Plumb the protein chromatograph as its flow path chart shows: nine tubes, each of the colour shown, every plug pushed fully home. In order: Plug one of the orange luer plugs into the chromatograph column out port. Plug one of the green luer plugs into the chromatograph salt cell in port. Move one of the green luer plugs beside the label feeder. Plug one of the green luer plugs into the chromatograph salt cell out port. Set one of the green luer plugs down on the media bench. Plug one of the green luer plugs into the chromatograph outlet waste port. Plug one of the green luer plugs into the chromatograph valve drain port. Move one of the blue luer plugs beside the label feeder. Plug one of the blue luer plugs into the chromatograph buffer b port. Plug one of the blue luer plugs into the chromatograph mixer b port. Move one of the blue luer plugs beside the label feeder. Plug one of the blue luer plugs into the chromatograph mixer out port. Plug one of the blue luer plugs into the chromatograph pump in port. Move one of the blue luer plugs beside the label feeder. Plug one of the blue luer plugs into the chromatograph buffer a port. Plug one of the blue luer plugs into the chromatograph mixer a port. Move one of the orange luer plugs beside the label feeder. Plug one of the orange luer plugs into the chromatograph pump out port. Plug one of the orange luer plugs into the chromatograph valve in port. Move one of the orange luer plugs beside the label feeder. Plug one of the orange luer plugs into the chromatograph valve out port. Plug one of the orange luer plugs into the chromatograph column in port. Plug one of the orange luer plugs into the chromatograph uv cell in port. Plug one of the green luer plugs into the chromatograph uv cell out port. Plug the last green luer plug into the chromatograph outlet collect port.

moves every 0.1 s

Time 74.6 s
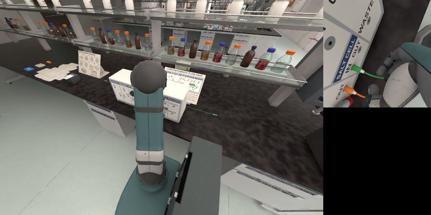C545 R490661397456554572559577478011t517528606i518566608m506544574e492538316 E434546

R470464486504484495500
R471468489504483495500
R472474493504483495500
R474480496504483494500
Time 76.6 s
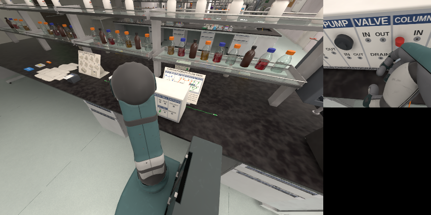C545 R448642399433570524555525579011t517528606i518566608m506544574e485534305 E434546

R483500507508486491500
R483501507508487491500
R484500506507488492500
R485500505507489492500
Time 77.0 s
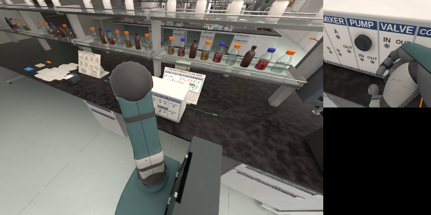C545 R442642402439577520541509591011t517528606i518566608m506544574e483536309 E434546

R488500504506491493500
R490500504504493495500
hold
R498500500501499499500
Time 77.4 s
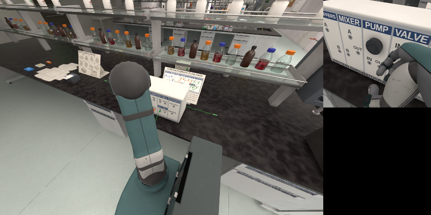C545 R438643403443580518532501595011t517528606i518566608m506544574e482536311 E434546

hold
hold
hold
hold
B502500500
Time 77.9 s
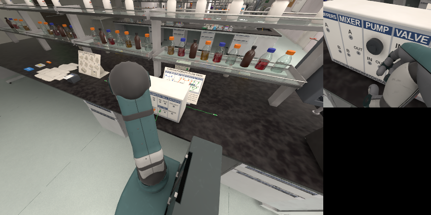C545 R438643403443580519531500595011t517528606i518566608m506544574e482536311 E434546

B508500500
B516500500
B525500500
B534500499
